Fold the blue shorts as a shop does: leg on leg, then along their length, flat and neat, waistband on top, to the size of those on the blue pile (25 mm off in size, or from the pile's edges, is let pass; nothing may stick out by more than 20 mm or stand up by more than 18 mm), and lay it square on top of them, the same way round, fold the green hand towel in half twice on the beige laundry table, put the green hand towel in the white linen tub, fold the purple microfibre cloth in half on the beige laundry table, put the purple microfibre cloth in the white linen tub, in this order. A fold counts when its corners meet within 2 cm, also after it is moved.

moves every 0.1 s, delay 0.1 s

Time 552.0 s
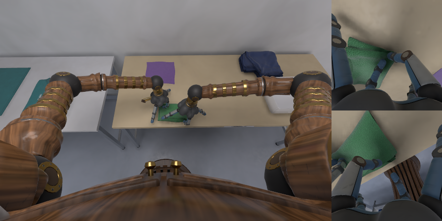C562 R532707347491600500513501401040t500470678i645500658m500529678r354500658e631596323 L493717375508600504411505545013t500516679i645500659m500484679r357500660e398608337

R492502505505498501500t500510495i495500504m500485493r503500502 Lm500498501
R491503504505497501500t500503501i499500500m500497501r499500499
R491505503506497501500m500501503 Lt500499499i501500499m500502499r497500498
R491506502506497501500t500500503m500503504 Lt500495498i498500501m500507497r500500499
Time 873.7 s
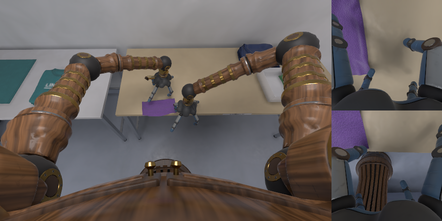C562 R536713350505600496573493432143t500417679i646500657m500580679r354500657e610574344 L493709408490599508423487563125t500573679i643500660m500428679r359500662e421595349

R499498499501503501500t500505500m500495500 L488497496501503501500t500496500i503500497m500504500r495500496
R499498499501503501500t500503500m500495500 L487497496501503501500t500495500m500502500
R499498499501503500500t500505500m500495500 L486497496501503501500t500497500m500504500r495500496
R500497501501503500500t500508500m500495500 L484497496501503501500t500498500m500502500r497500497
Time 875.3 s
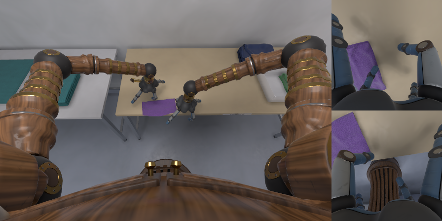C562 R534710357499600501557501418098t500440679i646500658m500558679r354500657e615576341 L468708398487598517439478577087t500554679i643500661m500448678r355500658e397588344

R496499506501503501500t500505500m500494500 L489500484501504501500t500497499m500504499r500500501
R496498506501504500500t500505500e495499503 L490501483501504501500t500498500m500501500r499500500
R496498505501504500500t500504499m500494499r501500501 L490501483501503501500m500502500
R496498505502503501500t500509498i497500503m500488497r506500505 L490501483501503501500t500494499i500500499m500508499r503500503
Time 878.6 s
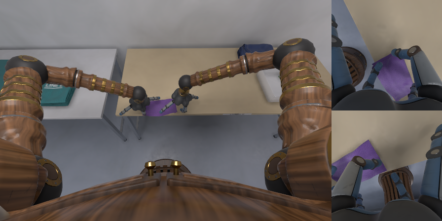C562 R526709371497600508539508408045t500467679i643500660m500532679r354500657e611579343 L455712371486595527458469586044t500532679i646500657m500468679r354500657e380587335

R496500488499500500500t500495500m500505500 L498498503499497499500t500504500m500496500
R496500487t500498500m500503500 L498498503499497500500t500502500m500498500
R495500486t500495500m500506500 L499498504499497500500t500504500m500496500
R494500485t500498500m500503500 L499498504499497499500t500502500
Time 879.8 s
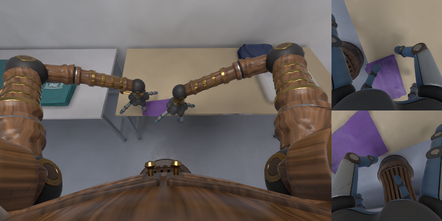C562 R518709353498600505540505408075t500453679i643500660m500548679r354500657e607584344 L453710378486597521446474580067t500543679i646500657m500457679r354500657e379587335

R487500483t500494500m500506500 L499499505499496499500t500505500m500495500
R487500483499500500500t500498500m500503500 L499499505499495499500t500502500m500498500
R486501483499500500500t500495500m500506500e486503505 L499499504499495499500t500505500m500495500
R486501484499499499500t500498500m500503500e484505505 L498499504499496499500t500502500m500498500
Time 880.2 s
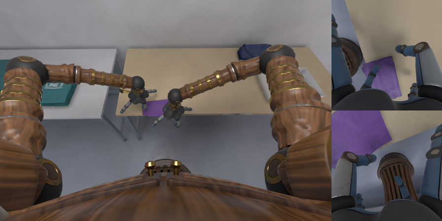C562 R512710345499600504540504409086t500447679i643500660m500553679r354500657e603587345 L453710380486597518440477577076t500548679i646500657m500453679r354500657e379587335

R485500484t500494500m500506500e485507504 L498499505499496499500t500505500m500495500
R484500484499500500500t500497500m500502500 L498499504499495499500t500502500m500498500
R483500484499500500500t500494500m500506500 L498499504499495499500t500505500m500495500
R483501484t500498500m500502500 L498500504499495499500t500502500m500498500
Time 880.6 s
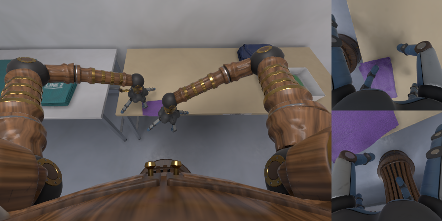C562 R505710339500600502541502409096t500442679i643500660m500558679r354500657e596590347 L452710383486598516434479573085t500552679i646500657m500448679r354500657e379588335

R482501484499500499500t500494500m500506500 L498501503499495499500t500505500m500495500
R481500484498499499500t500498500m500503500 L498501503499495499500t500501500m500498500
R481500486t500494500m500507500 L498500503499495499500t500505500m500494500
R481501487499500500500t500498500m500503500 L499500502499495499500t500502500m500498500
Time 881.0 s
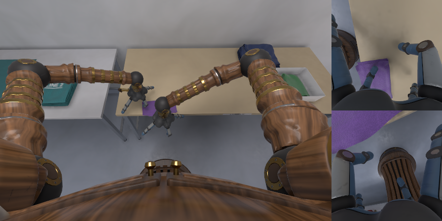C562 R497711332501600500542500409106t500437679i643500660m500563679r354500657e587593349 L451711385487598513429482567093t500557679i646500657m500444679r354500657e379590334

R481501488499500500500t500494500m500506500 L499501502499495499500t500505500m500495500
R482500491t500498500m500502500 L498501501499495499500t500502500m500498500
R481500494499499500500t500493500m500506500 L498501501499496499500t500505500m500494500
R480501496t500498500m500503500 L498501501500496499500t500502500m500498500
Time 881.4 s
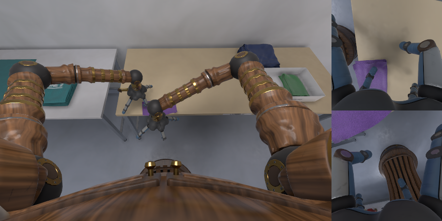C562 R488711328501600499542499409116t500432679i643500660m500568679r354500657e579597350 L450712386487599510423484562101t500561679i646500657m500440679r354500657e379591334

R480501498499500500500t500494500m500507500 L498501501500495499500t500505500m500494500e501501500
R480501500499500500500t500498500m500503500 L498500501499495499500t500502500m500498500
R480501503t500493500m500507500 L498499500499497499500t500505500m500494500
R482501504499500500500t500497500m500502500 L498500500499499498500t500502500m500498500
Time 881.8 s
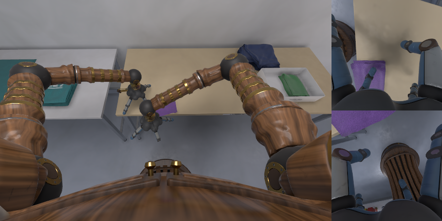C562 R479712327502600497542497409127t500426679i643500660m500574679r354500657e570599350 L449713386488599508419486557111t500565679i646500657m500435679r354500657e379592333

R483500505t500494500m500506500 L499500500t500505500m500495500
R486501505499499500500t500498500m500503500 L499499500499500499500t500502500m500497500
R490501506t500494500m500507500 L499499501t500505500m500495500
R493500506500500500500t500498500m500503500e491498501 L499500501500500499500t500502500m500497500
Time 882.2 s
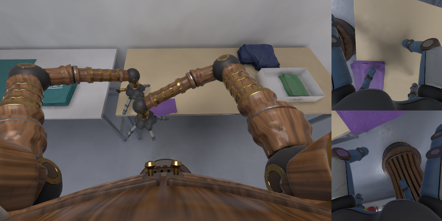C562 R471713330503600495543495410138t500421679i643500660m500579679r354500657e563600350 L448713387491599506418489556119t500570679i646500657m500431679r354500657e378592332

R495500507500500500500t500494500m500506500 L499500500t500505500m500495500
R496501509t500498500m500502500 L498499500t500502500m500497500
R497501510499500500500t500493500m500507500 L498498500t500505500m500495500
R498500510t500499500m500502500 L499498500t500503500m500497500
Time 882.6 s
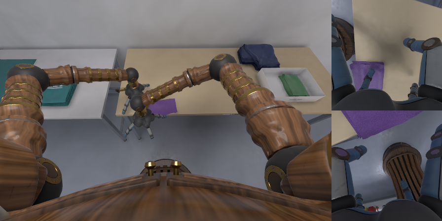C562 R468713334503600495543494410149t500415679i643500660m500584679r354500657e560600351 L447713388492599506418490556128t500574679i646500657m500426679r354500657e377592332

R498500511t500494500m500506500 L499499500t500505500m500495500
R498500510500500500500t500499500m500501500 L499499501t500503500
R499500510t500494500m500506500 L499499501t500504500m500495500
R500500509500499500500t500495500m500506500 L499498500t500503500
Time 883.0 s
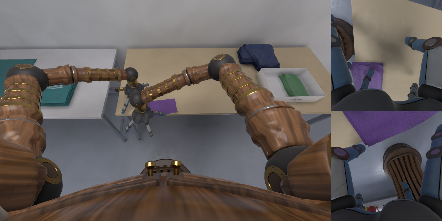C562 R467714339503600494543493410159t500411679i643500660m500589679r354500657e559600350 L446713388492599506418490556138t500579679i646500657m500422679r354500657e377592332

R501500509
R501500508499500500500
R501500505
hold
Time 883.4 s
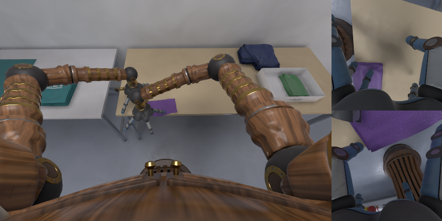C562 R467714343504600493544492410169t500406679i643500660m500595679r354500657e559600350 L446713388492599506418490556143t500582679i646500657m500419679r354500657e377592331

hold
hold
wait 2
R502499499 L502499499
hold
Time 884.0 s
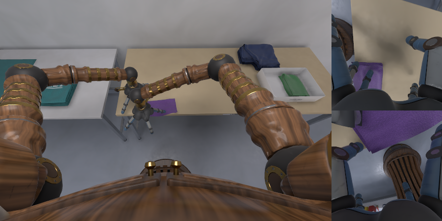C562 R467714343504600492544492410169t500406679i643500660m500595679r354500657e559600350 L446713388492599506418490556144t500582679i646500657m500418679r354500657e377592331

hold
hold
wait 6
R502502500 L501501499
R503505500 L500503498
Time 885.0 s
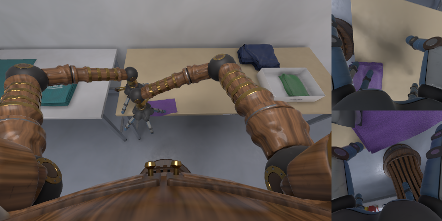C562 R467714343504600492544492410169t500406679i643500660m500595679r354500657e559600350 L446713388492599506418490556144t500582679i646500657m500418679r354500657e377592332

R503506500 L500504498
R502505500e497500500 L500503498
R502504499e497499500 L500503498
R502502499e498502499 L500503498
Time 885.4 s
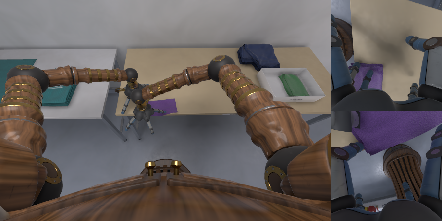C562 R468717344504600492544491410169t500406679i643500660m500595679r354500657e559601350 L446714388492599506418490556144t500582679i646500657m500418679r354500657e377593331

R502502499 L501503499
L501503499
R501501499 L500503499
L500502499
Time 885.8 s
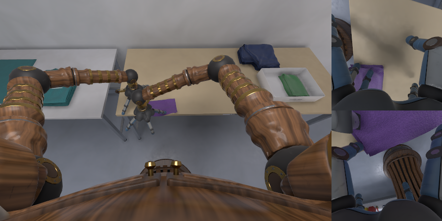C562 R468718344503600493544492410169t500406679i643500660m500595679r354500657e559601350 L445716388492599506418490556144t500582679i646500657m500418679r354500657e377595331

Rt500499499 L501501499
hold
L501500500
L501500501m500500499
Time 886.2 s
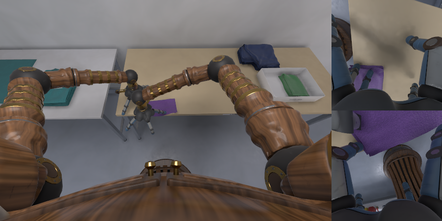C562 R468718344503600493544492410169t500405678i643500660m500595679r354500657e559601350 L445717388492600506418490556144t500582679i646500657m500419679r354500657e377595331

L501500502
L501500502
Rt500500501 L500499502
L500499502
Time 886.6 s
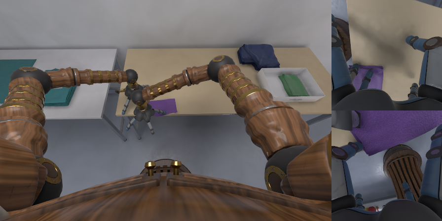C562 R468718344503600493544492410170t500405678i643500660m500595679r354500657e559601350 L445717389492600505418490556144t500582679i646500657m501418678r354500657e378595331

L500499503m499500501
L501500503
L501500502
L501500502
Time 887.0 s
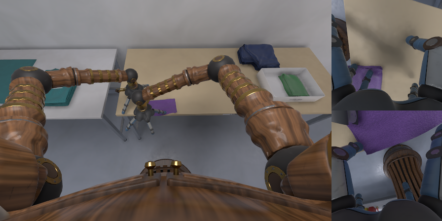C562 R468718344503600493544493410170t500405679i643500660m500595679r354500657e559601350 L445717390492600506418490556145t500582679i646500657m501417679r354500657e378595332

hold
L501500501m498502501
hold
hold
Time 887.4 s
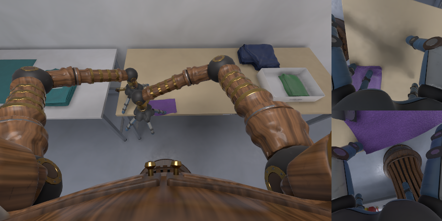C562 R468718344503600493544493410170t500405679i643500660m500595679r354500657e559601350 L445717391492600505418490556145t500582679i646500657m501417679r354500657e379595332

Rt500501500 Lm498503500
Lm497503500
R501500499
R501498499
R501497499 L500500499
R502496498
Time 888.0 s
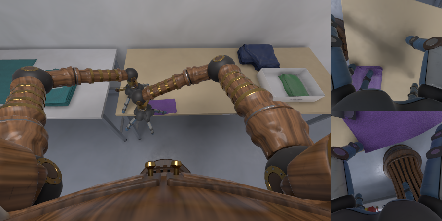C562 R468718344503600493544492410169t500405679i643500660m500595679r354500657e559601350 L445717391492600505418491556143t500582679i646500657m499419679r354500657e379595332

R503495498
R504496498
R504498498 Lm500502500
R505500497
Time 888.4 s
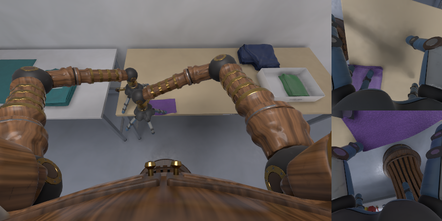C562 R469716343504600493544492410169t500406679i643500660m500595679r354500657e560600350 L445717391492600506418490556143t500582679i646500657m499419679r354500657e379595332

R505500497 Lm501501500
R504500496
R504501495
R503501493 Lm501500500
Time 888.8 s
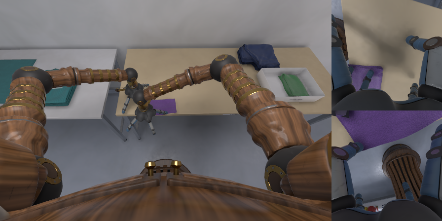C562 R470717342504600493544492410169t500406679i643500660m500595679r354500657e561600350 L445717391492600506418490556143t500582679i646500657m499419679r354500657e379595332

R502501493
R501501494 Lm502500500
R501501494
R501501494
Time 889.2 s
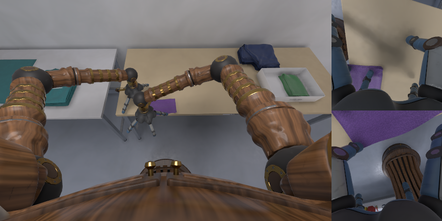C562 R471717340504600492544492410169t500405679i643500660m500595679r354500657e562601350 L445717391492600506418490556143t500582679i646500657m500419679r354500657e379595332

R501501495
R501502495 Lm501499501
R501502496
R501501497t500501500
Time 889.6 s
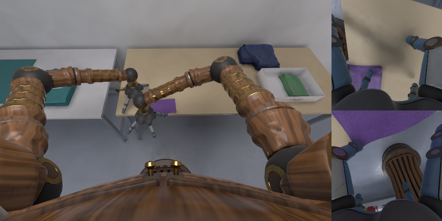C562 R471718338503600493544492410170t500404679i643500660m500595679r354500657e562602350 L445717391492600506418490556144t500582679i646500657m501418679r354500657e379595332

Lm499500500
R501498497
R501495496 Lm498500500
R501492496
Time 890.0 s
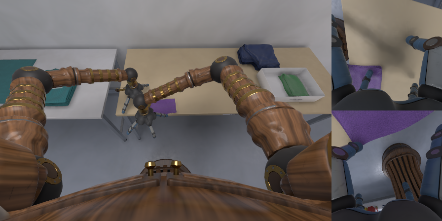C562 R471718337503600493544492410170t500405679i643500660m500595679r354500657e562602350 L445717391492600505418491556144t500582679i646500657m501418679r354500657e379595332

R502489496
R504488495 Lm498500500
R505490494
R503494495
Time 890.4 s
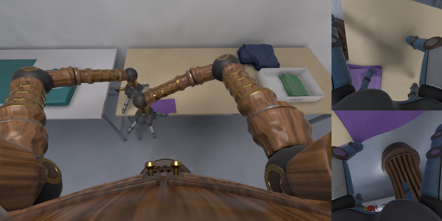C562 R472713336504600493544492410170t500405679i643500660m500595679r354500657e563600350 L445717391492600505418491556144t500582679i646500657m501418679r354500657e379595332

Lm498501500
hold
hold
hold
R504499497i503500497 L501497499
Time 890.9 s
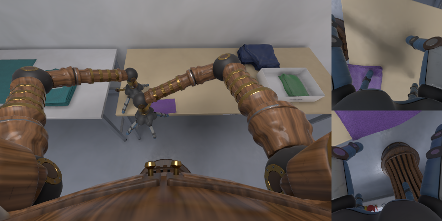C562 R472712335504600492544492410169t500405679i643500660m500595679r354500657e564599351 L445717391492600505418490556144t500582679i646500657m500418679r354500657e379595332

R506498496t500504501i502500498m500495501r502500502e501497501 L501494499
R507498495501501500500t500502500i503500497m500499499r500500501 L501493500
R507498494t500504500m500497499 L501492499m501500500
R507498493m500497499 L501492499
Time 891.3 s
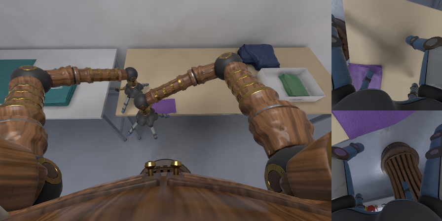C562 R474712333504600493543492410164t500408679i642500661m500592679r354500658e565598351 L445715391492599506418490556144t500582679i646500657m499418679r354500657e378594332

R508497493t500503500m500495500 L501493499t500498500m501502500
R510498493t500502500m500494500 L502493499t500497500i499500501m501506500r501500501
R511498494500501500500t500505500m500494500 L503494498t500499500i500500501m500502500r501500500
R512498495t500503500m500495500 L503496497m500502500e504498504
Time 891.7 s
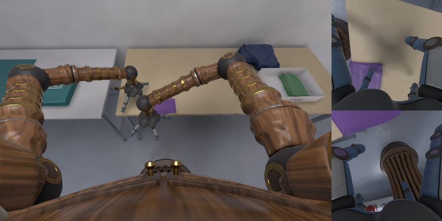C562 R478711330504600493543492410155t500412679i642500661m500586679r354500658e568598351 L445713391492599506418490556138t500580679i646500658m500422679r354500658e378593332

R512498496501501500500t500505500m500494500 L504498497t500495500i497500502m500507500r501500501
R513498498t500505500m500499500 L504499498t500499500i499500500m500503500r496500497
R514498500t500502500i503500498m500493500r502500502 L503499498t500497500i502500498m500505500
R515498502500501500500t500499500i504500497m500497500r500500499 L503499497t500497500
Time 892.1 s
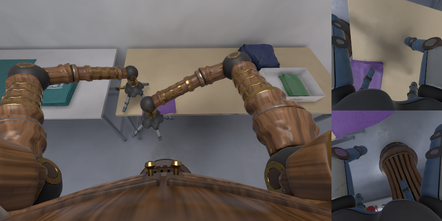C562 R483710329503600494541493409144t500418679i642500661m500581679r354500658e573597350 L446712390492599506418490556132t500577679i640500662m500426679r357500660e378592332

R516498504t500504500m500494500 L503500497t500494500m500505500
R518498505t500510500m500495500r499500499 L503500498500501500500
R519498507501501501500t500503500m500494500r497500498 L504499499500502500500t500496500m500505500
R519498509m500498500r496500496 L505499499499503500500t500495500
